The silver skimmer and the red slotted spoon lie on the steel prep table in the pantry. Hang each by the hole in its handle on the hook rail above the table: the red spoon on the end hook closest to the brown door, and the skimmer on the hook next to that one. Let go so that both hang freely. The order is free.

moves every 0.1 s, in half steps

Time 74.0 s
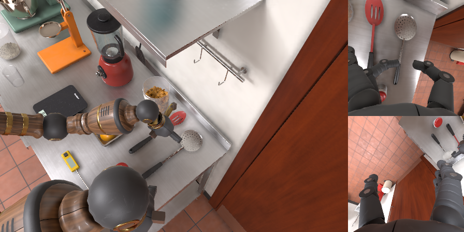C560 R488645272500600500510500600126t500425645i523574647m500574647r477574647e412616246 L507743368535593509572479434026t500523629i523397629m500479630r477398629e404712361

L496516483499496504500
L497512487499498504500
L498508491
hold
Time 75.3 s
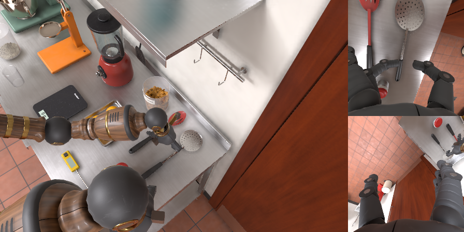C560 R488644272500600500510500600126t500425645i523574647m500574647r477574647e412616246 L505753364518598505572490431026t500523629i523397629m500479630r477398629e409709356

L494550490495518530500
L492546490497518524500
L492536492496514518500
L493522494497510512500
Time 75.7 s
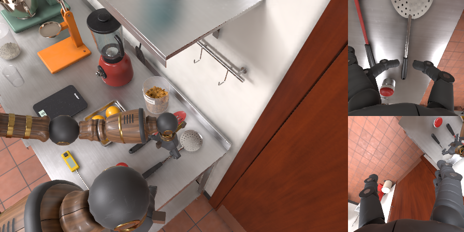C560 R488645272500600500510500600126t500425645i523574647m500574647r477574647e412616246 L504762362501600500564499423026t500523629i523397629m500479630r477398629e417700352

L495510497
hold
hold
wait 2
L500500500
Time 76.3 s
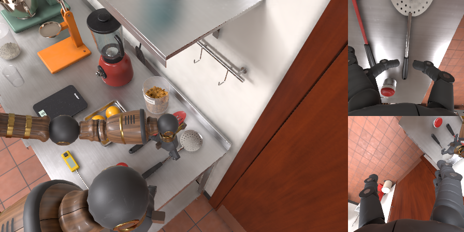C560 R488645272500600500510500600126t500425645i523574647m500574647r477574647e412616246 L503763362500600500563500422026t500523629i523397629m500479630r477398629e418699352

R498510500e498504500 L500510500e502508500
R498526500e498522500 L500524500e502524500
R498540500e496530501 L500540500e502538500
R500548500e492526500 L500548500e502542500
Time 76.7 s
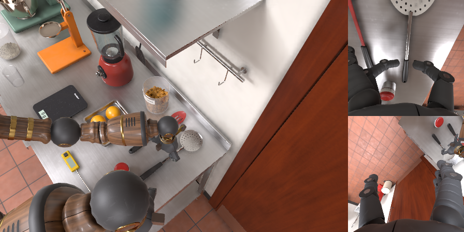C560 R488649272500600500510500600126t500425645i523574647m500574647r477574647e412620246 L503767362500600500563500422026t500523629i523397629m500479630r477398629e418704352

R500548500e487516501 L500548500e500542500
R498540500e494528501 L500542500e500540500
R496526499e513566499 L498528500e500540502
R498512500e515552499 L498510500e500524502
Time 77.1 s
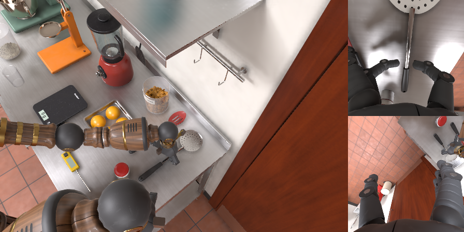C560 R488659272500600500510500600126t500425645i523574647m500574647r477574647e411629246 L503778362500600500563500422026t500523629i523397629m500479630r477398629e418713352

Re504514499 Le500506500
hold
hold
hold
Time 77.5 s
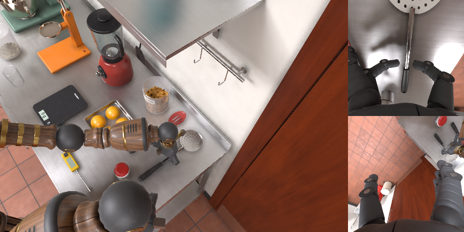C560 R488659272500600500510500600126t500425645i523574647m500574647r477574647e412630245 L503778362500600500563500422026t500523629i523397629m500479630r477398629e418714352

hold
L502504500
L502510500
L502510500
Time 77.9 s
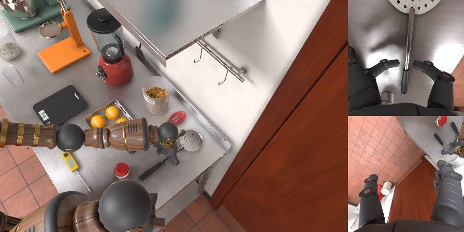C560 R488660272500600500510500600126t500425645i523574647m500574647r477574647e412630246 L504779362500600500563500422026t500523629i523397629m500479630r477398629e419713352

L502510500
L502510500
L500510500
L500506500500498500500
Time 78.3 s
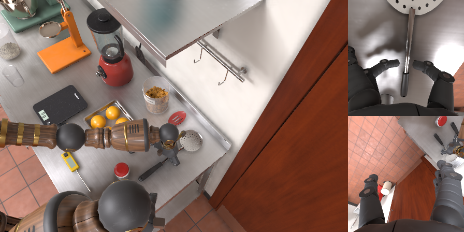C560 R488660272500600500510500600126t500425645i523574647m500574647r477574647e412630246 L504782362500600500563500422026t500523629i523397629m500479630r477398629e420712351

L500506500
L500506500
L498508500
L500506500
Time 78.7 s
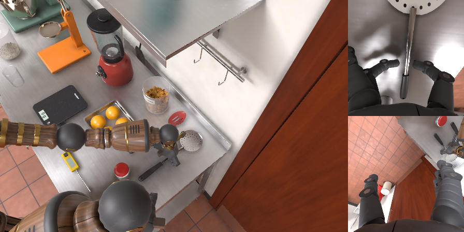C560 R488660272500600500510500600126t500425645i523574647m500574647r477574647e412630246 L504783362500600500564500423026t500523629i523397629m500479630r477398629e420711351

L500506500
L498508500
L498508500
L500508500
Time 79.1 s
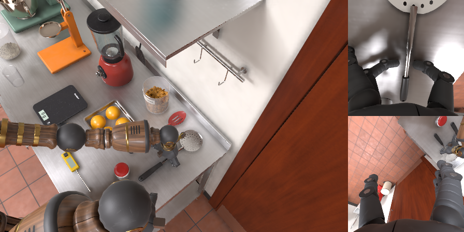C560 R488660272500600500510500600126t500425645i523574647m500574647r477574647e412630246 L504785362500600500564500423026t500523629i523397629m500479630r477398629e420711351

L500506500
L500498500
hold
L500500500
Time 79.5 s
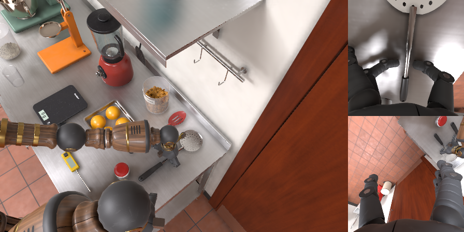C560 R488659272500600500510500600126t500425645i523574647m500574647r477574647e412630246 L504785362500600500564500423026t500523629i523397629m500479630r477398629e421710351

hold
hold
hold
L498496501t500497500m500502500
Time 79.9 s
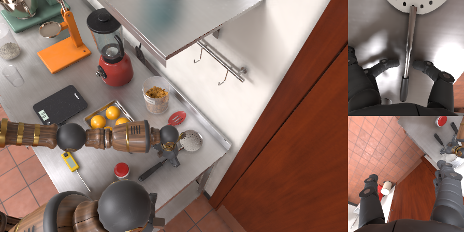C560 R488659272500600500510500600126t500425645i523574647m500574647r477574647e412630246 L504785362500600500564500423026t500523629i523397629m500479630r477398629e421710351

L498492501t500495500m500505500
Lt500495500
Lt500496500m500505500
Lt500497500m500505500
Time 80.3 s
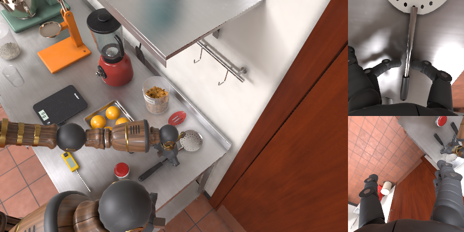C560 R488660272500600500510500600126t500425645i523574647m500574647r477574647e412630246 L504784362500600500564500423018t500519629i523397629m500483630r477398629e420711351

Lt500497500m500505500
Lt500497500m500505500
Lt500496500m500505500
Lt500496500m500505500
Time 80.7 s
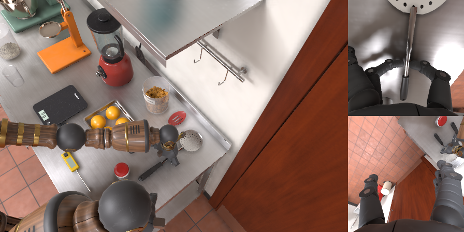C560 R488660272500600500510500600126t500425645i523574647m500574647r477574647e412630246 L504784362500600500564500423010t500516629i523397629m500489630r477398629e420711351

Lt500496499m500505500
Lt500500499m500501500
Lt500496497i500502502m500508495r500501501
Lt500490493i500504504m500516488r500504504
Lt500486491i500506505m500521484r500507506
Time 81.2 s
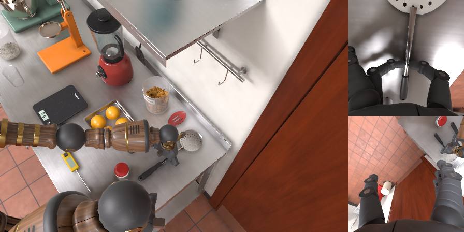C560 R488660272500600500510500600126t500425645i523574647m500574647r477574647e412630246 L504784362500600500564500423002t500513628i523399630m500493630r477398630e420711351

L500500500500502502500t500489493i500506505m500517487r500508506
L500492500t500487493i500506505m500520487r500507505
L502484500i500506505m500520486r500506505
L501468502t500487492i500507505m500521485r500507504
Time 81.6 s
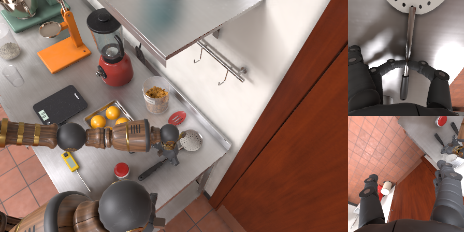C560 R488660272500600500510500600126t500425645i523574647m500574647r477574647e412630246 L504783362499600500563500422002t500512629i523405636m500493630r477407637e421710351

L502454500502500499500i500507505m500521484r500507504
L506450501513508497500t500487491i500504503r500506504
L512448503524518495500i500504503r500507504
L518440504532528495500i500502501r500507503
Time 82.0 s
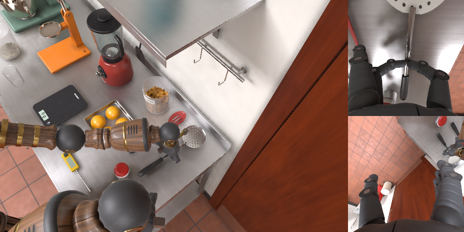C560 R488660272500600500510500600126t500425645i523574647m500574647r477574647e412630246 L506772363502600509558506419002t500512629i523411640m500493630r477415642e419713350

L519432505538536494500i500501500r500503502
L520428503539540499500i500499499r500503501
L518428502538542505500m500522483r500503501
L516426502535544510500r500502501
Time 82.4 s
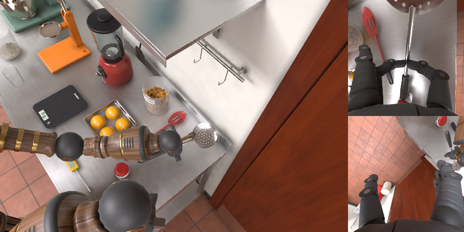C560 R488660272500600500510500600126t500425645i523574647m500574647r477574647e412630246 L511757364510593535532531410002t500512629i523416643m500493630r477420644e420713343

L514428501533546516500r500502501
L515430499530546519500
L513436499528546523500
L513438499525544524500
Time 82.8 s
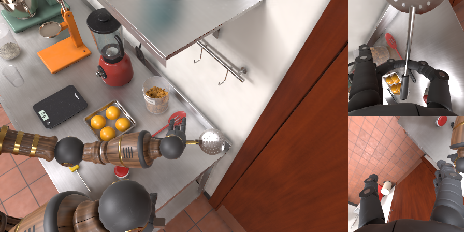C560 R488660272500600500510500600126t500425645i523574647m500574647r477574647e412630246 L514744365512586550499551414002t500512629i523416643m500493630r477422645e423710337

L513438499524544528500
L511440496522544530500
L511440496521544532500
L511442496519544533500
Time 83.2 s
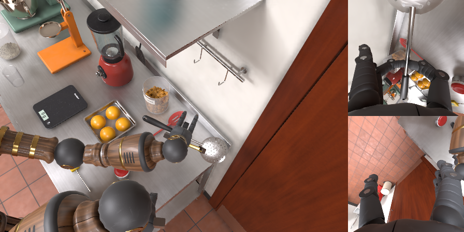C560 R488660272500600500510500600126t500425645i523574647m500574647r477574647e412630246 L516730365513578561460560431002t500512629i523416643m500493630r477422645e426704333

L511442498517542535500
L510444500516542537500
L511444498514542538500
L510444500512542538500
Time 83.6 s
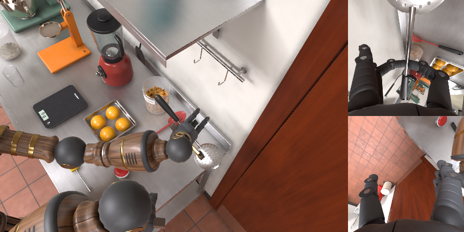C560 R488660272500600500510500600126t500425645i523574647m500574647r477574647e412630246 L520716365513574566422549461002t500512629i523416643m500493630r477422645e429696331

L510442502510542537500
L508442502507542539500
L507440504503542540500
L506438508497542538500
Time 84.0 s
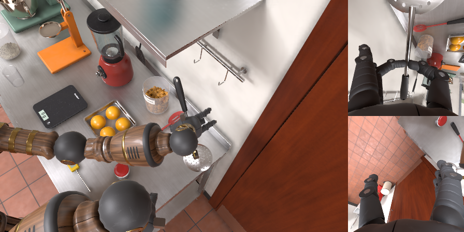C560 R488660272500600500510500600126t500425645i523574647m500574647r477574647e412630246 L522704365513574566403525491002t500512629i523416643m500493630r477422645e432686331

L506434512492544535500
L505432515483542527500
L502430517473536518500
L498436516470526507500
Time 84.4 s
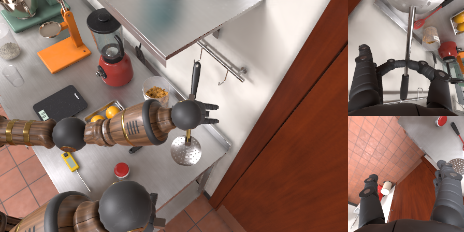C560 R488660272500600500510500600126t500425645i523574647m500574647r477574647e412630246 L523689368515584552402505521002t500512629i523416643m500493630r477422645e434672337

L497446512471516500500
L496462507478508497500
L497476503484504496500
L498490500
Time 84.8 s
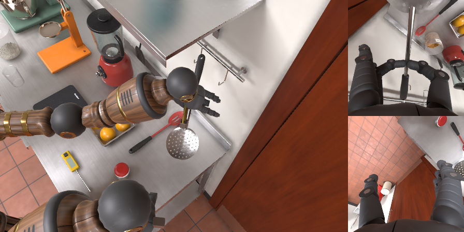C560 R488660272500600500510500600126t500425645i523574647m500574647r477574647e412630246 L523681369520591536404510527002t500512629i523416643m500493630r477422645e434666343

L500494500
hold
L498498500
hold
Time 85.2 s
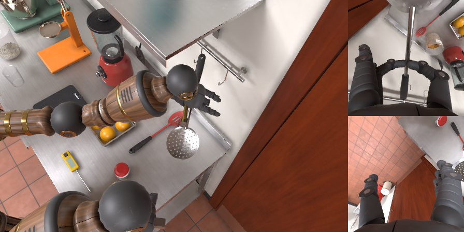C560 R488660272500600500510500600126t500425645i523574647m500574647r477574647e412630246 L523681369520592535404511527002t500512629i523416643m500493630r477422645e434666343

L496498499498500500500
L492496500496500499500
L485496503496498499500
L481496504494498499500
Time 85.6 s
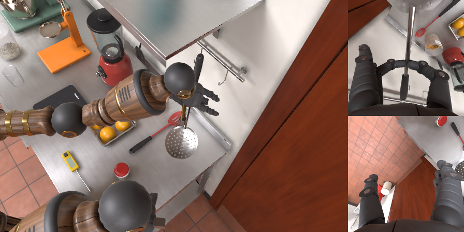C560 R488660272500600500510500600126t500425645i523574647m500574647r477574647e412630246 L522680370521592533404512527002t500512629i523416643m500493630r477422645e434668344

L479498503494500499500
L481502504494500499500
L487506505
L493508504498500501500
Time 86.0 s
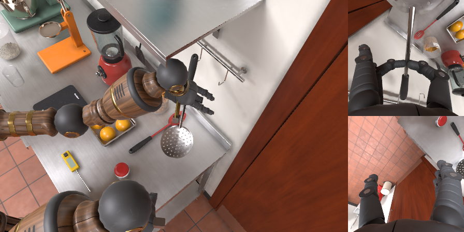C560 R488660272500600500510500600126t500425645i523574647m500574647r477574647e412630246 L518681371521593529404514526002t500512629i523416643m500493630r477422645e434674347

L497508503
L500506502
L500506502
L500506502
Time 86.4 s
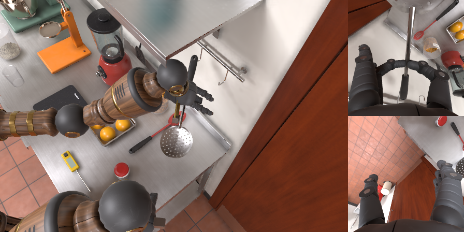C560 R488660272500600500510500600126t500425645i523574647m500574647r477574647e412630246 L518683371521594529404513526002t500512629i523416643m500493630r477422645e433675348

L500506502t500487492m500522482
L501508504
L501512504500500498500
L501514504503500497500
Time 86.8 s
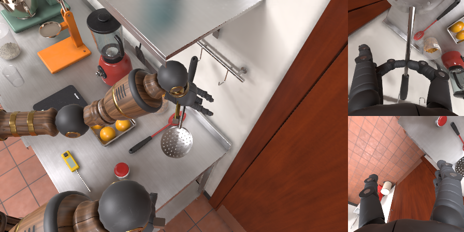C560 R488660272500600500510500600126t500425645i523574647m500574647r477574647e412630246 L518685372521593529404514526002t500512629i523416643m500493630r477422645e433677348

L501514502503500497500
L501514502503500495500
L501514504503500495500
L500508502503500497500
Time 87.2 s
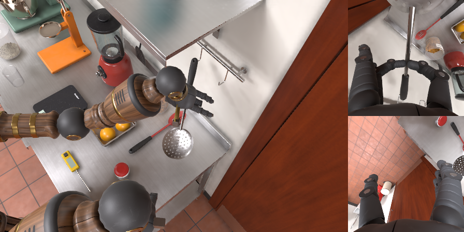C560 R488660272500600500510500600126t500425645i523574647m500574647r477574647e412630246 L519689373525592531405516527002t500512629i523416643m500493630r477422645e432682348

hold
hold
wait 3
L498496500
hold
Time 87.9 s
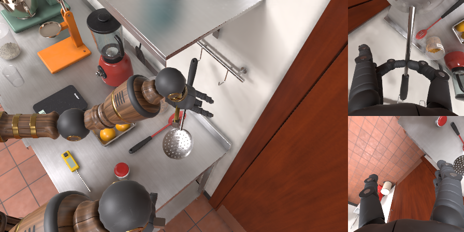C560 R488660272500600500510500600126t500425645i523574647m500574647r477574647e412630246 L519689373525592532405517527002t500512629i523416643m500493630r477422645e432682348

hold
hold
L491504504505508497500
L484512509510516494500
L480518514514520493500
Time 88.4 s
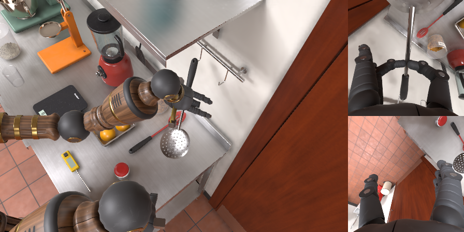C560 R488660272500600500510500600126t500425645i523574647m500574647r477574647e412630246 L517691374529590533407518533002t500512629i523416643m500493630r477422645e430688349

L482520516514520491500
L483522519516520491500
L485522519516520491500
L487522520516520491500
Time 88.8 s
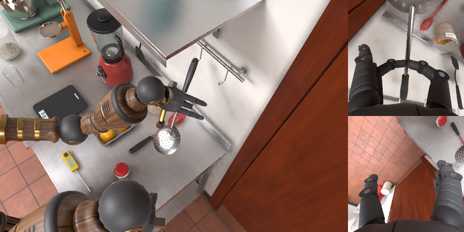C560 R488660272500600500510500600126t500425645i523574647m500574647r477574647e412630246 L514695378541583538415519549002t500512629i523416643m500493630r477422645e424702354

L489524522519518490500
L490524524519516488500
L495524523519516488500
L500524525520514486500
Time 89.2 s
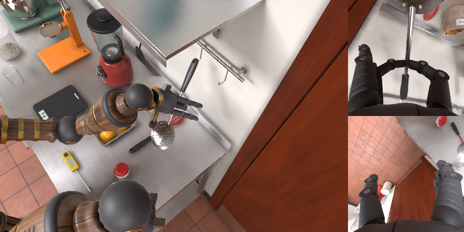C560 R488660272500600500510500600126t500425645i523574647m500574647r477574647e412630246 L512701383553573544424517563002t500512629i523416643m500493630r477422645e416714359

L504524526520512486500m500522481
L508524527522510485500
L512524529522508483500
L516522530522506483500
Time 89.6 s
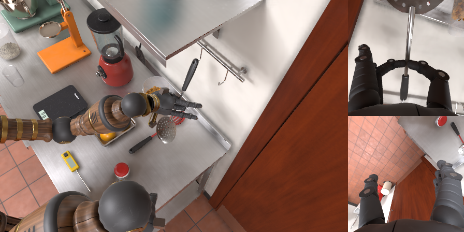C560 R488660272500600500510500600126t500425645i523574647m500574647r477574647e412630246 L514706388563560549430515570002t500512629i523416643m500493630r477422645e407722364

L519520531522504483500
L521518532523504481500
L521516532523504481500
L521514532522504483500
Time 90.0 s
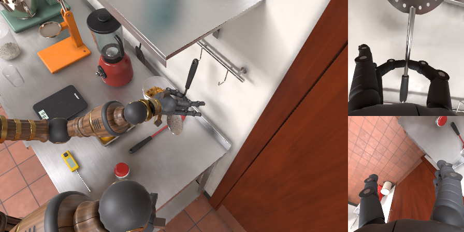C560 R488660272500600500510500600126t500425645i523574647m500574647r477574647e412630246 L520711396573539557435511575002t500512629i523416643m500493630r477422645e401728366

L521512532522504483500
L521510534524504483500
L521510534524502485500
L518508529522502487500
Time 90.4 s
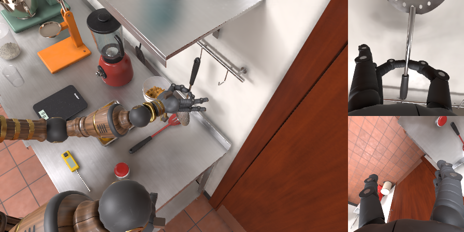C560 R488660272500600500510500600126t500425645i523574647m500574647r477574647e412630246 L524713402577520560438506578002t500512629i523416643m500493630r477422645e398730367

L513508524519502490500t500491495i500497498m500518486
L507506514512500494500t500497498i500499499m500507496
Lt500501500i500499500m500499500
Lt500502500m500498500
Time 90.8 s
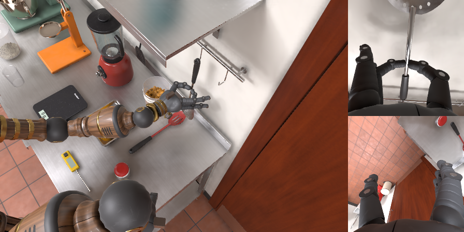C560 R488660272500600500510500600126t500425645i523574647m500574647r477574647e412630246 L527715407579508561438501579003t500513629i523418644m500493631r477422645e398730367

Lt500503500m500496500
L498498500t500505500m500495500
Lt500505500i500491494m500492500r500488493
Li500490493r500483490
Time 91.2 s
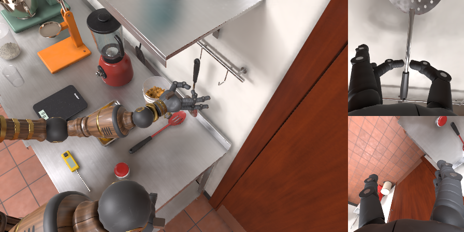C560 R488660272500600500510500600126t500425645i523574647m500574647r477574647e412630246 L527714407579508561438501579010t500516629i523415643m500489631r477422645e398730367

Li500491493r500483489
Li500491493r500487491
Li500491493r500491493
Li500492494r500494495
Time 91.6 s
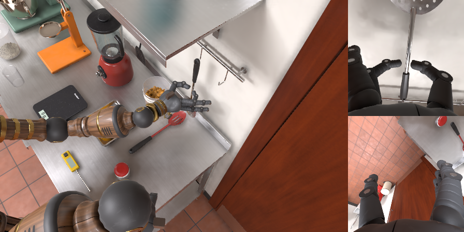C560 R488660272500600500510500600126t500425645i523574647m500574647r477574647e412630246 L527714407579508561438501579018t500519629i523402633m500483631r477402633e398730367

Lr500495496
Lr500497498
hold
L497498497t500504500i500499499m500496500
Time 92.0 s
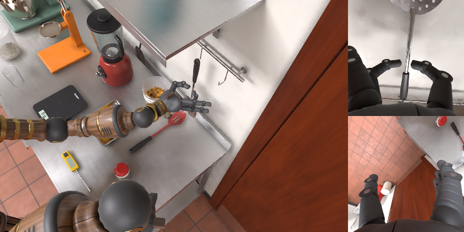C560 R488660272500600500510500600126t500425645i523574647m500574647r477574647e412630246 L527715407578508561438501579018t500519629i523398630m500483631r477397629e398730367

L484498488
L468498478m500496500
L462498469497502497500
L467500466492506492500
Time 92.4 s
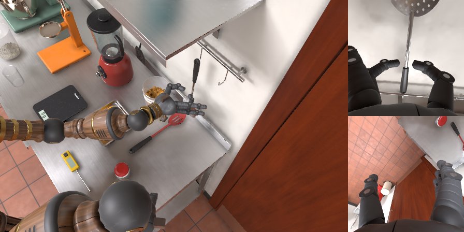C560 R488660272500600500510500600126t500425645i523574647m500574647r477574647e412630246 L522714403579508561439501579025t500522629i523399630m500480631r477397629e393733368

L482506473480514481500
L497512485466520471500
L502516492458524470500
L501516494456524469500
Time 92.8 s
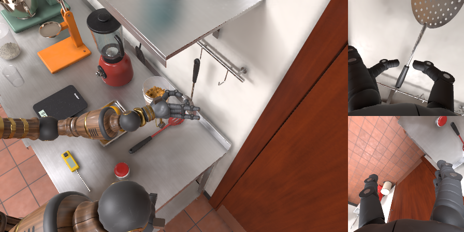C560 R488660272500600500510500600126t500425645i523574647m500574647r477574647e412630246 L520717398588506548453531583026t500523629i523399630m500479631r477397629e386735373

L496512491453522473500
L493508486450522476500
L490506481450520478500
L488506483449518482500
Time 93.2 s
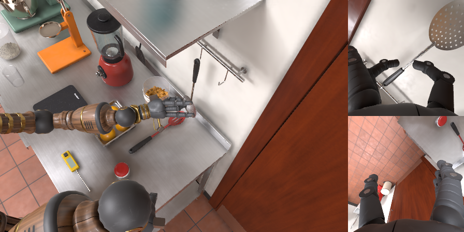C560 R488660272500600500510500600126t500425645i523574647m500574647r477574647e412630246 L519719394595503531475568569026t500523629i523399630m500479631r477397629e379735379

L487506485446516483500
L487506485446514485500
L487504485445514487500
L485502484443514489500
